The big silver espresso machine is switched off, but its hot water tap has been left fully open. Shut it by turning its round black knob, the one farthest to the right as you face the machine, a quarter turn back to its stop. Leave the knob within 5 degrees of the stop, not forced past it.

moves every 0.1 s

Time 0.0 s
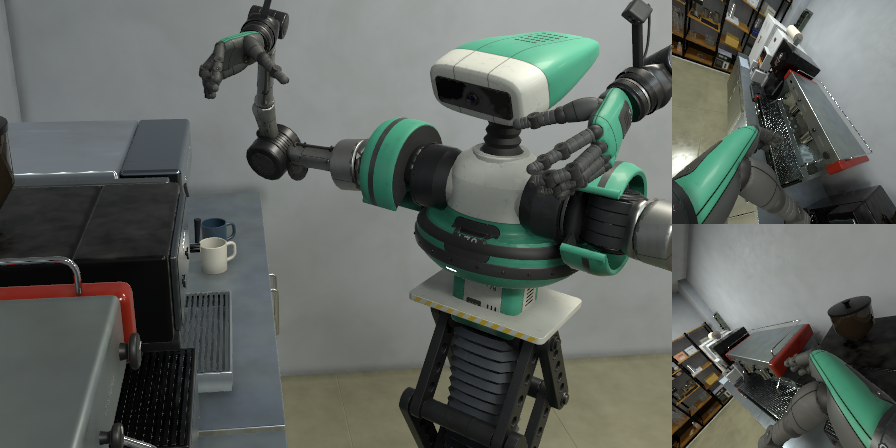C523 R465574570538540417410494456096t515488623i521606624m504606625r487607622l472604602e469633659 L561576485407536511503477597096t515512623i521394624m504394625r487393622l472396602e661617493

Lr500501500
L495502497499500500500t500497501i500502501m500501500r500502500l500501501
L486507493498501501500t500490503i500505502m500503501r500503500l500502501
L475512488496501502500t500498501i500501500m500501500l500502501
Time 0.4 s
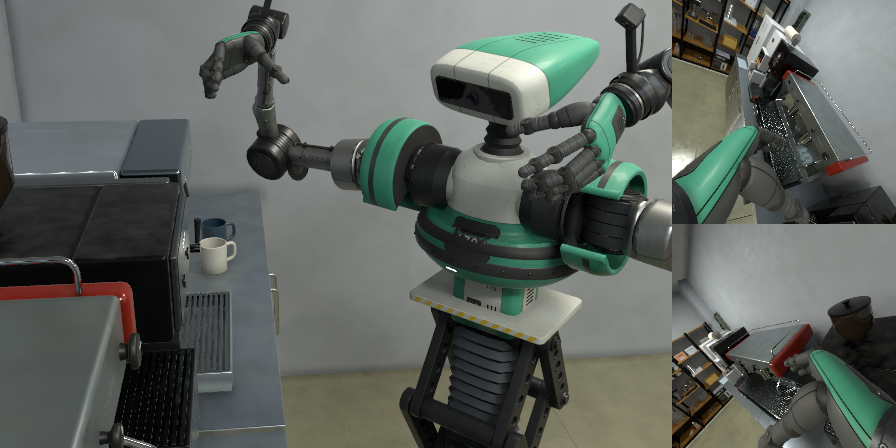C523 R465574570538540417410494456096t515488623i521606624m504606625r487607622l472604602e469633659 L558577484407536511504479598095t515506625i521398625m504396626r487396622l472397603e660618492

L466517484495502503500t500487503i500507502m500506500r500503500l500502501
L460520482494502504500t500501500i500499500m500501500l500499500
L457522480493502504500t500497501i500499500r500503500l500502501
L456523480492502505500t500488501i500503500m500502500
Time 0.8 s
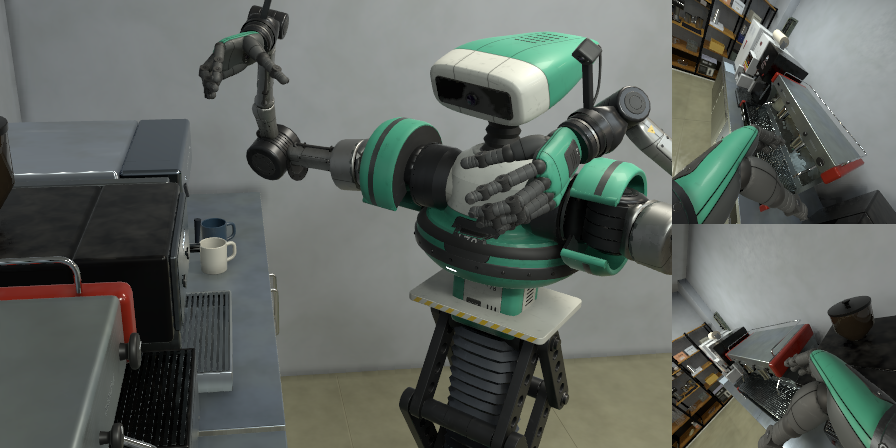C523 R465574570538540417410494456096t515488623i521606624m504606625r487607622l472604602e469633659 L541585476406532511507488599089t515503626i521401626m504397626r488399622l472400605e655621489

L456524480492502505500t500502499i500500499r500502500
L456525480492502505500t500504498i500501499m500504500r500503500l499500500
L456525480493501505500t500503499i500499500m500501500r500504500l499500500e478512488
L457526481493501506500t500485501i500508501m500504500
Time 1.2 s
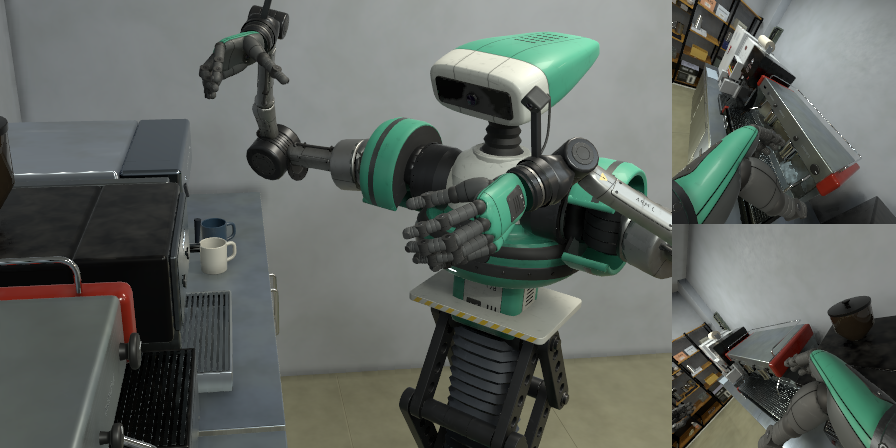C523 R465574570538540417410494456096t515488623i521606624m504606625r487607622l472604602e469633659 L523595469404527511511499599084t515501625i521403626m504401626r488403622l472404607e646625484

L457527482492501506500t500501500i500501500m500499500r500502500
L457528483492501506500t500494500i500503500m500502500r500502500l500499500
L456528483492500507500t500506499i500497499m500502500r500502500l501500500
L456528484493499507500t500502499i500501499m500504500r500503500l500501500
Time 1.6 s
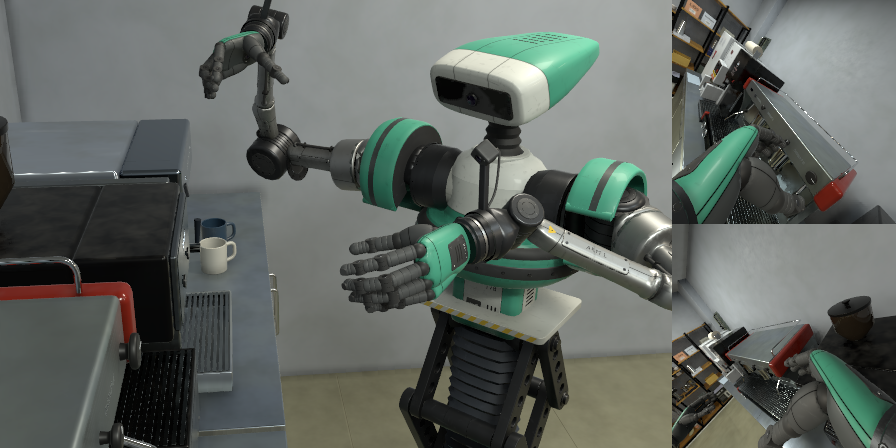C523 R465574570538540417410494456096t515488623i521606624m504606625r487607622l472604602e469633659 L505606462403520510512511599077t515497625i521406626m504404626r488405621l473405607e634633480

L456529486493499507500t500503499i500501499m500504500l500502501e464525496
L456529488493498507500t500499499i500503500m500504500r500503500l500502501e461527499
L456530490493496507500t500495500i500503500m500502499r500504500l500503501e458530503
L455529492493495507500t501483500i500510501m500505500
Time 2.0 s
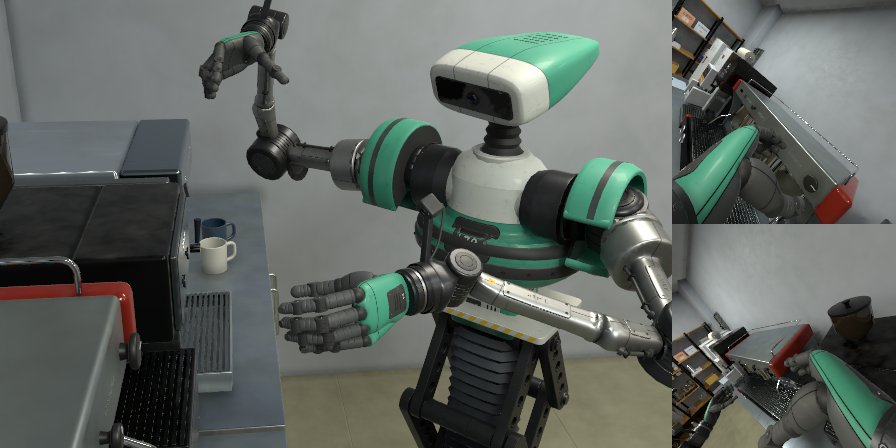C523 R465574570538540417410494456096t515488623i521606624m504606625r487607622l472604602e469633659 L487618458401512506508522597071t515495625i521409626m504408625r488410621l473408608e619644480

L454527493493494507500t500499500i500501500m500501500l500502501
L453527495494493506500t500491500i500505500m500504500r500502500l500502501
L452525496495491506500t499504499i500498499m500501500r500501500
L453521498496491505500r500503500l500503501
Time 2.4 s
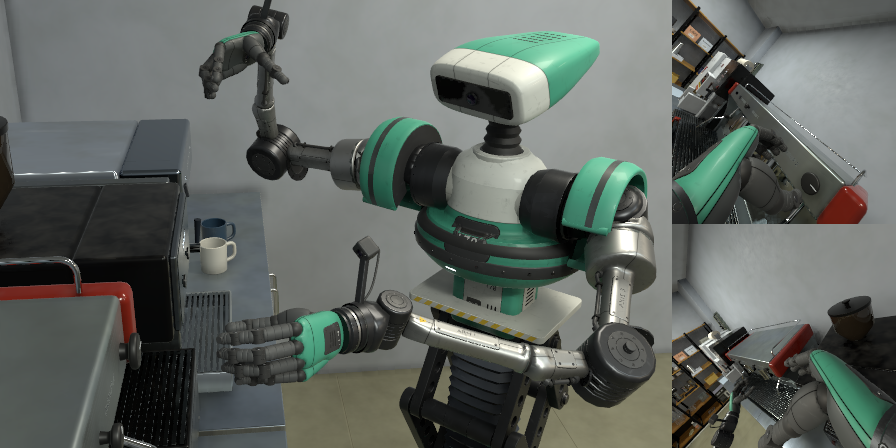C523 R465574570538540417410494456096t515488623i521606624m504606625r487607622l472604602e469633659 L468628456400504496498530595061t515489624i521413625m504411625r488412621l472411609e598656487

L456516499496492504500t500503500i500499500m500501500r500501500l500501500e446519531
L463511500498494503500t500499500i500501500m500501500r500504500l500503500e454512529
L471508499499495502500t501491500i500505500m500502500
L482504499t500499500i500503500m500503500
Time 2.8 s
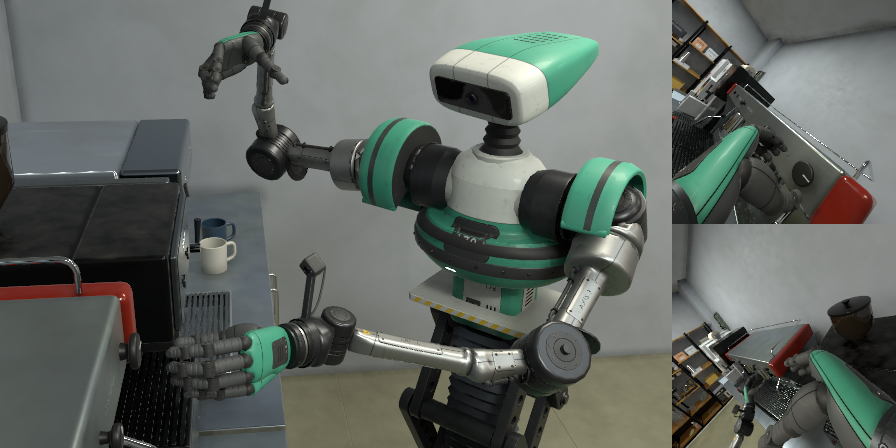C523 R465574570538540417410494456096t515488623i521606624m504606625r487607622l472604602e469633659 L454632456401500489490533594057t515486624i521415625m504413625r488415621l472414609e580661498

L492501498t500496500i500503500
Lt500504500i500501500m500503500
hold
Lt500504500
hold
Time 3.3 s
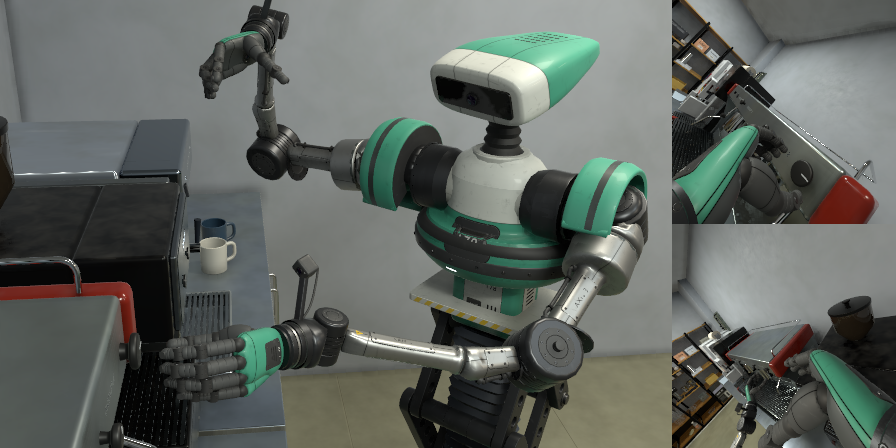C523 R465574570538540417410494456096t515488623i521606624m504606625r487607622l472604602e469633659 L453632455401500488489533594058t515489624i521417625m504416625r488416621l472414609e577660499

L498499500t499500500
L492498499
L485497498
L481497498
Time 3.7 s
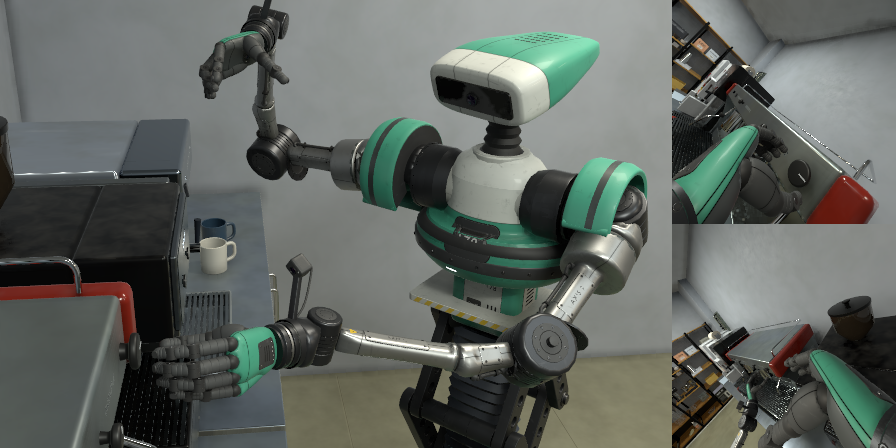C523 R465574570538540417410494456096t515488623i521606624m504606625r487607622l472604602e469633659 L449632455401500489489533594058t514490624i521417625m504416625r488416621l472414609e574658501

L481498498t501497500i500504500m500503500r500503500l500503500e481483507
L485498499500499500500t501496500i500502500m500501500r500504500l500504500e486483504
L491499499t501489499i500505500m500503499e490487502
L496500499t500498500i500501500m500501500
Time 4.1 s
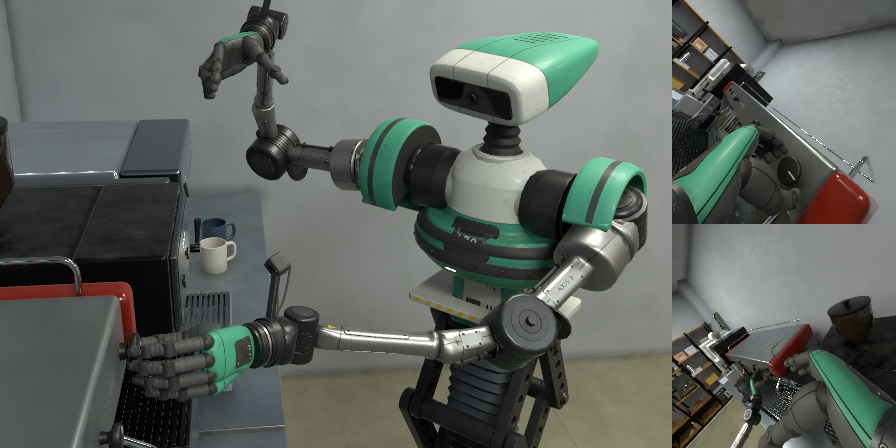C523 R465574570538540417410494456096t515488623i521606624m504606625r487607622l472604602e469633659 L443631454401500488489533594050t515485624i521420625m504418625r488419621l472418609e568652503

L499500499500500500500t500492499i500506500m500504500
Lt500504500i500499500m500501500
Lt500499500i500502500m500502500r500503500l500503500
Lt500497501i500505500m500505500r500505500l500504500
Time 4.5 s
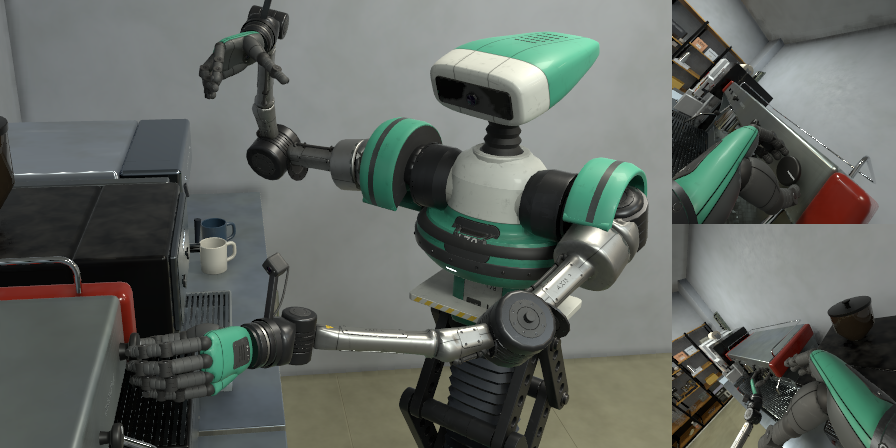C523 R465574570538540417410494456096t515488623i521606624m504606625r487607622l472604602e469633659 L443631454401500488489533594046t515483624i521422625m504421625r488420621l472419609e568652503

Lt500496500i500505500r500505500l500504500
Lt500496500i500505500m500505500r500505500l500505500
Lt500501500i500499500m500505500r500505500l500505500
Li500499500m500505500r500505500l500505500
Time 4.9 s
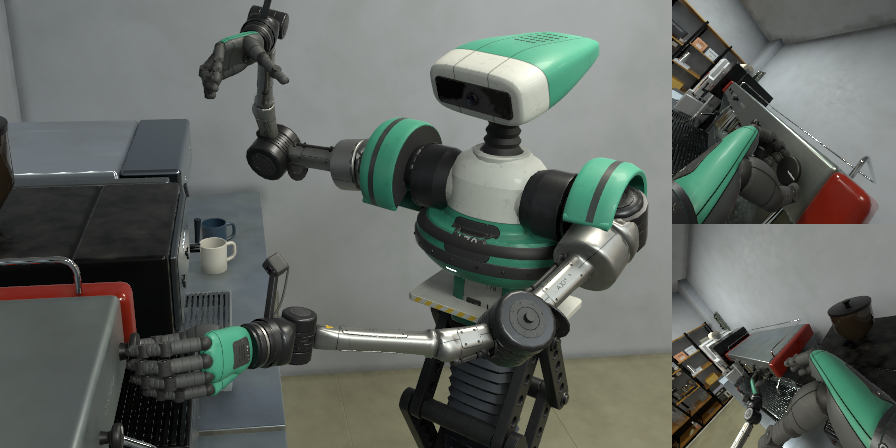C523 R465574570538540417410494456096t515488623i521606624m504606625r487607622l472604602e469633659 L443631454401500488488532594039t515480624i521425626m504427625r488427622l472425609e568652503

Lt500499500i500502500m500499500r500505500l500505500
Lt500490498i500507499m500501499
Lt501484497i500510499m500503499
L500499500i500509498m500504499
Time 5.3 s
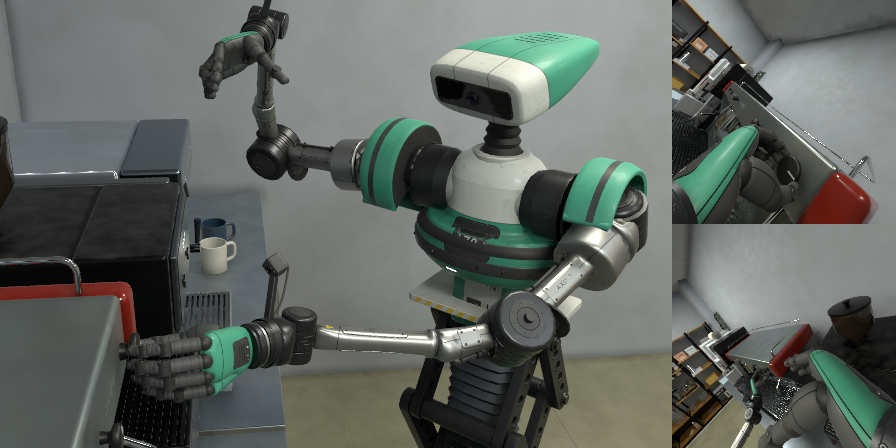C523 R465574570538540417410494456096t515488623i521606624m504606625r487607622l472604602e469633659 L443631454401500488488532594036t515478624i521427625m504428625r488432621l472430609e568652503

Lt501486497i500510498m500505499r500501500l500501500
Lm500505499
Lt501486497r500501500l500501500
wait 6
L500498500508500501500e500495497
L500498500517500503500e501489494
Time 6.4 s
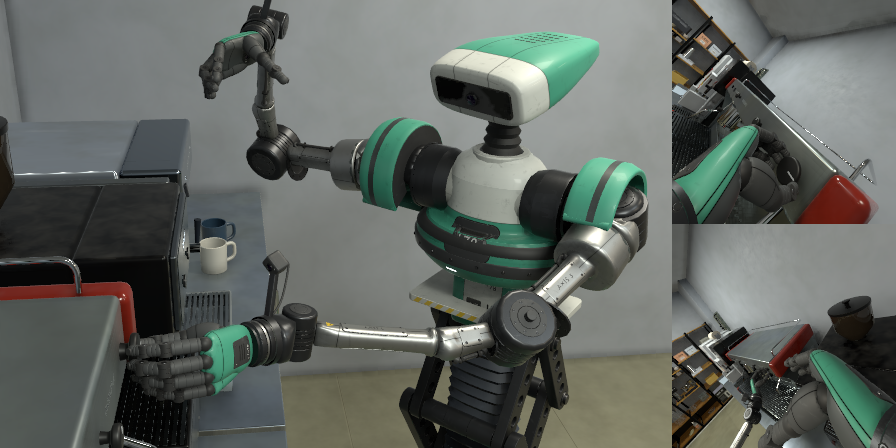C523 R465574570538540417410494456096t515488623i521606624m504606625r487607622l472604602e469633659 L443631454401500488488525596035t514478624i521427625m504428625r488433621l472431609e568651503

L500499499528500504500t502484497i499510498e500486494
L500500499537500505500t504485497i499509498e498484495
L500500500545500506500t504483496i499510498m500505499e497480495
L499500500550500506500t504480496i499511498e496473495
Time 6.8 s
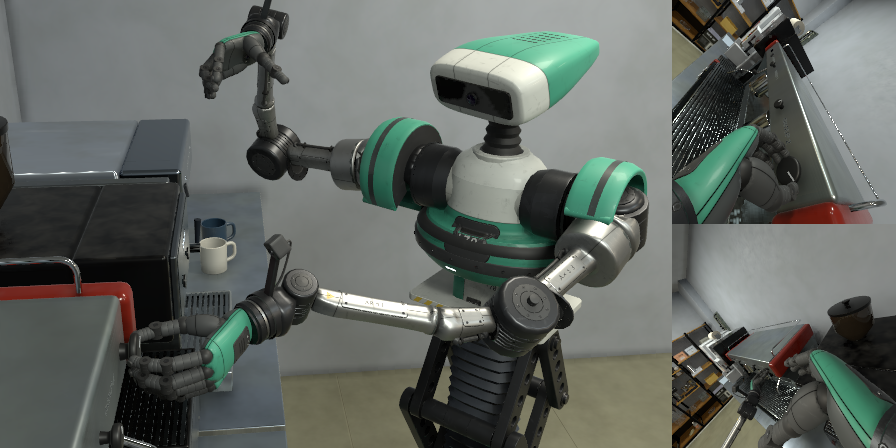C523 R465574570538540417410494456096t515488623i521606624m504606625r487607622l472604602e469633659 L443631454401499487488472595035t515478624i521428625m504428625r488433621l472431609e567645501

L499500500552500506500t504478494i499512497m500506498e496468496
L499500500551501506500e496466497
L499501500546501506500e496467498
L499501500540501505500t502480495e496473502
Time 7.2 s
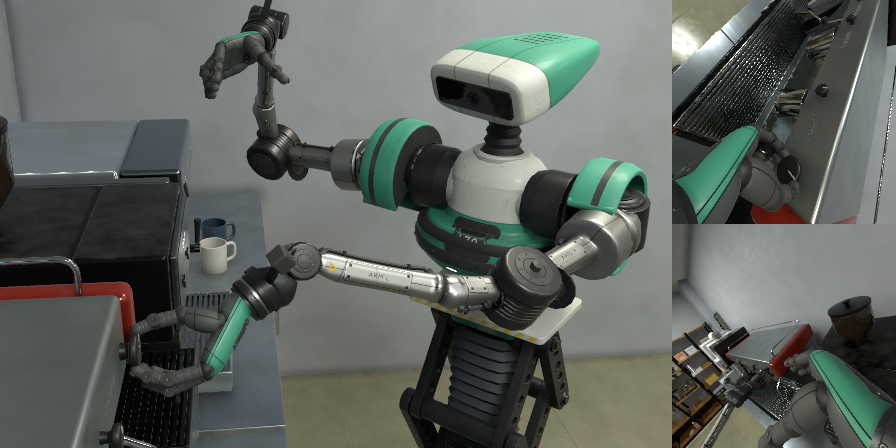C523 R465574570538540417410494456096t515488623i521606624m504606625r487607622l472604602e469633659 L443631454401499488494417556034t516477624i520427625m503429625r488433621l472431609e566633499

L500500500531500503500e494478504
L500500500522500502500
L499500500512500501500t501483496i500512498m501504499
Lt500486497i500510498
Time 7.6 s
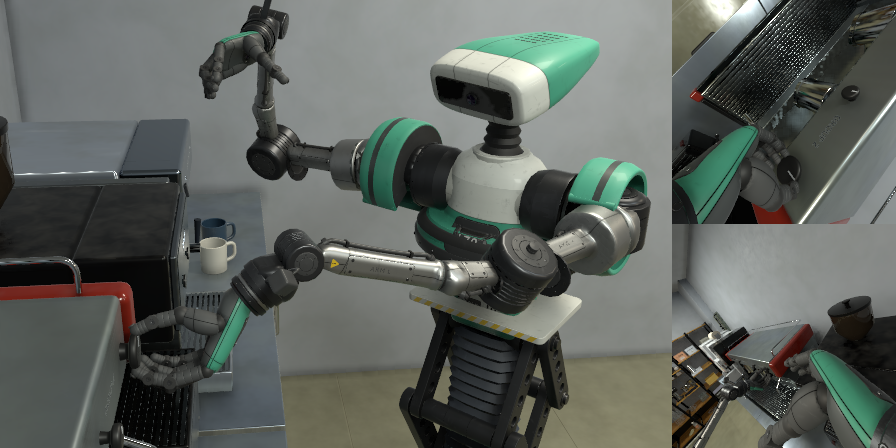C523 R465574570538540417410494456096t515488623i521606624m504606625r487607622l472604602e469633659 L443631454401500487496405532034t516477624i521427625m504429625r488433621l472431609e564627501

Lt501484496i500511498
Lt501486497i500510498
hold
Lt501484496i499511498e501496499
L499499499t501487497i499509498m500504499
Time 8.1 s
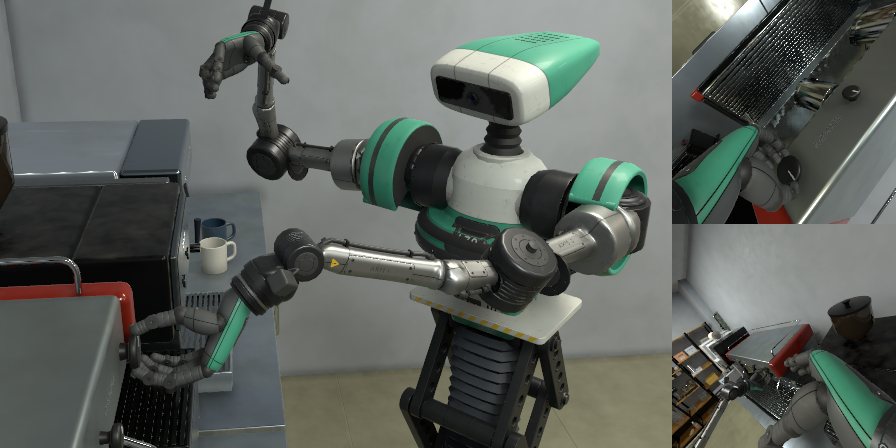C523 R465574570538540417410494456096t515488623i521606624m504606625r487607622l472604602e469633659 L443631454401500488496405532035t516477624i521427625m504429625r488433621l472431609e564626501

Lt500496500i500503500m500501500
Lt500501500i500499500m500499500r500499500l500499500
Lt500501500i500499500m500499500r500498500l500498500
Lt500502500i500498500m500498500r500497500l500497500
L500499500t500502500i500498500m500498500r500497500l500497500
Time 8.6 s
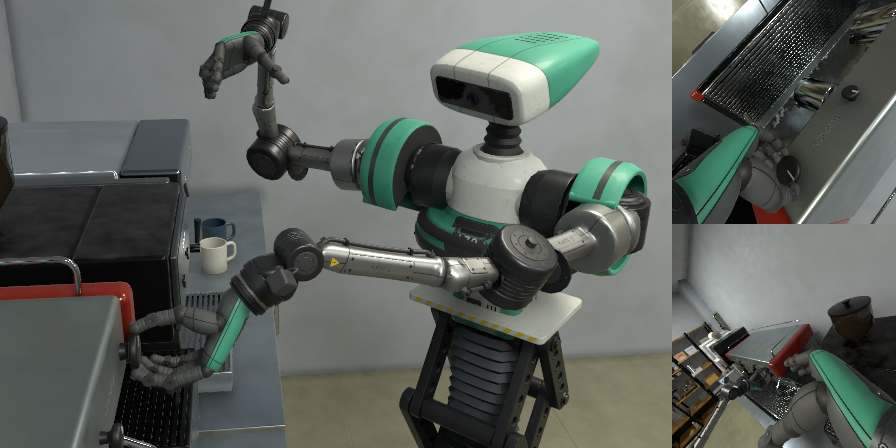C523 R465574570538540417410494456096t515488623i521606624m504606625r487607622l472604602e469633659 L443631454401500488496405532040t515480624i521424626m504426625r488431621l472429609e564625501

L500499500t500507500i500495500m500494500r500493500l500493500
Lt500509500i500491500m500490500r500488500l500487500
Lt500507500i500494500m500493500
Lt500503500i500499500m500498500r500494500
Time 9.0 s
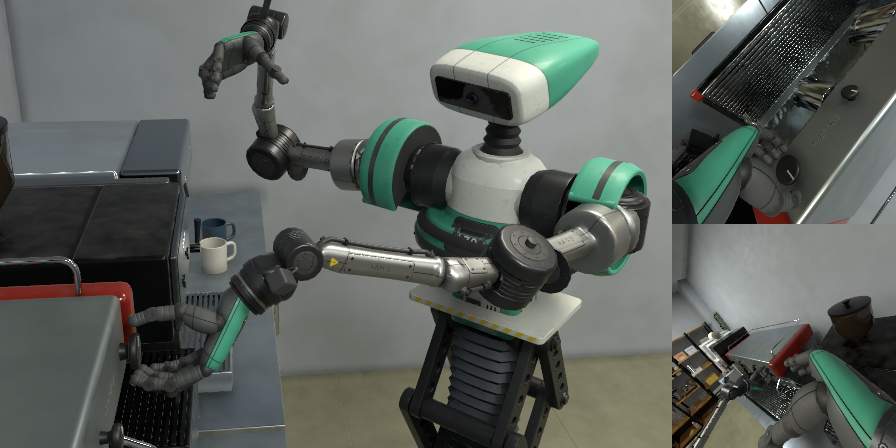C523 R465574570538540417410494456096t515488623i521606624m504606625r487607622l472604602e469633659 L443630454401500488496405532056t515488624i521417626m504417625r488419622l472416609e564625501

L502500500t500502500i500501500m500499500r500497500l500498500
L508500501t500503500i500498500m500498500r500496500l500497500
L516500502t500502500i500498500r500497500
L529500503t500505500i500495500m500495500r500495500l501496500
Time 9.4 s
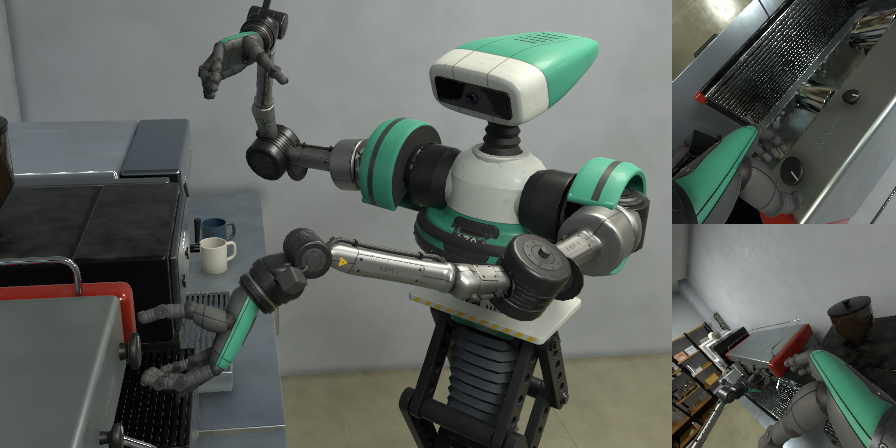C523 R465574570538540417410494456096t515488623i521606624m504606625r487607622l472604602e469633659 L447631455401500487496405532060t515490624i521416626m504416625r488415622l472413609e568627497

L541501506500501500500t500503500i500498500m500498500r500497500l501498500e542528471
L550500507t500506500i500494500m500494500r500494500l501497499e541542478
L552499506t500503500i500497500m500497500r500497500l500498499e536546487
L544498504t500506500i500494500m500494500r500494500l500495498e529536493
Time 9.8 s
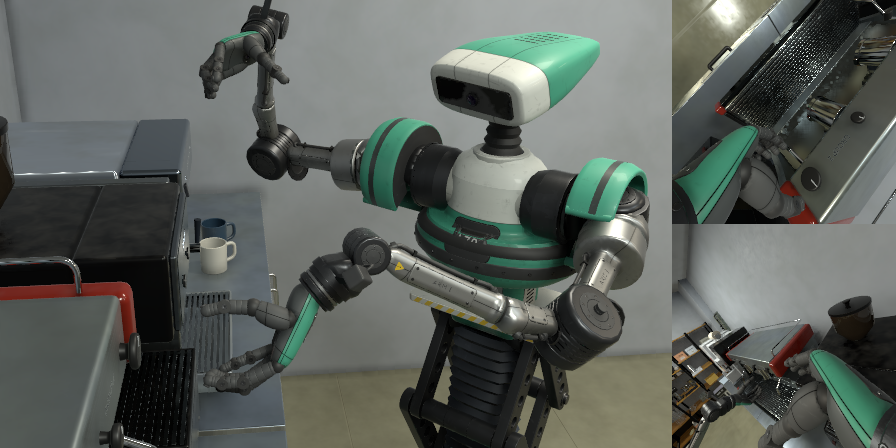C523 R465574570538540417410494456096t515488623i521606624m504606625r487607622l472604602e469633659 L467631457401500488496405532071t515496625i521410626m504410625r488410622l473411609e584641487

L531499504e521524497
L516499503l499494498
hold
hold
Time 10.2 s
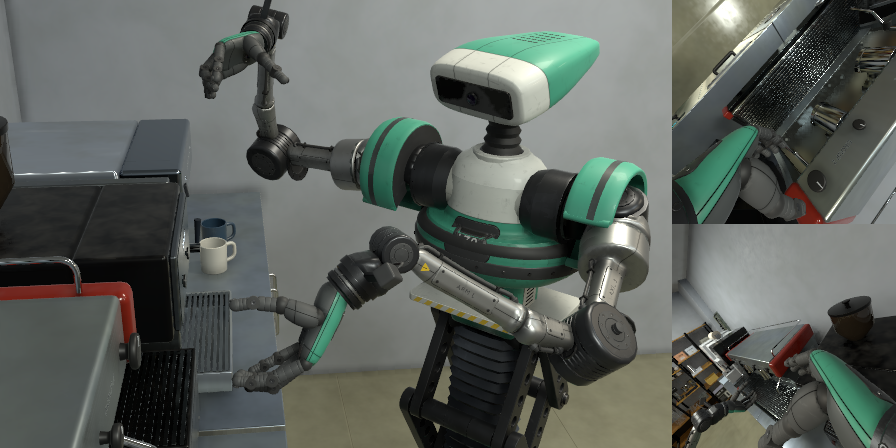C523 R465574570538540417410494456096t515488623i521606624m504606625r487607622l472604602e469633659 L473630458401500488496405532078t515500625i521407626m504407625r488406622l472405607e590648486

hold
hold
hold
hold
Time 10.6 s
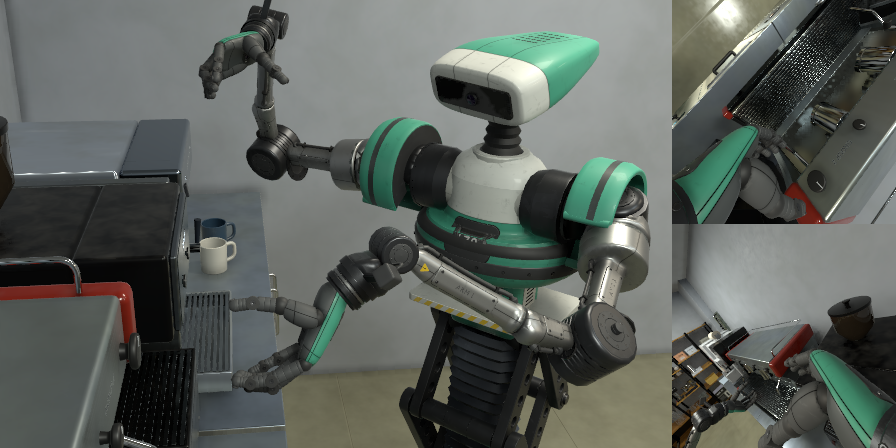C523 R465574570538540417410494456096t515488623i521606624m504606625r487607622l472604602e469633659 L473630457401500488496405532078t515500625i521407626m504407625r488406622l472405607e590648486

hold
L500500500
hold
hold
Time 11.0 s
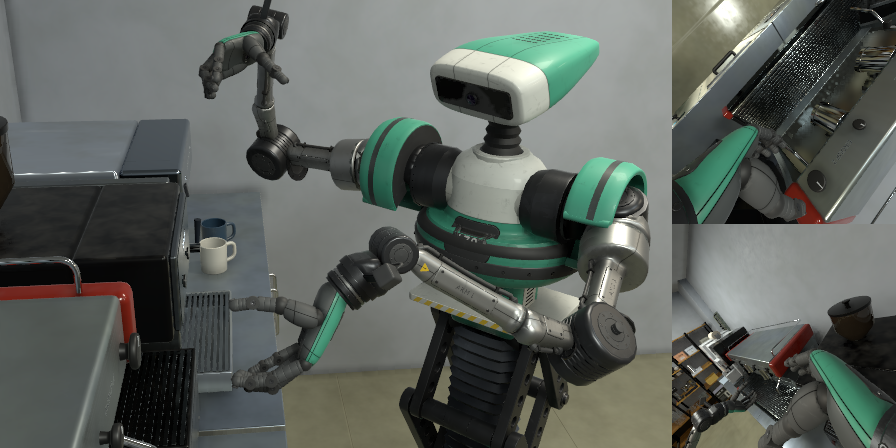C523 R465574570538540417410494456096t515488623i521606624m504606625r487607622l472604602e469633659 L473630457401500488496405532078t515500625i521407626m504407625r488406622l472405607e590648486

done
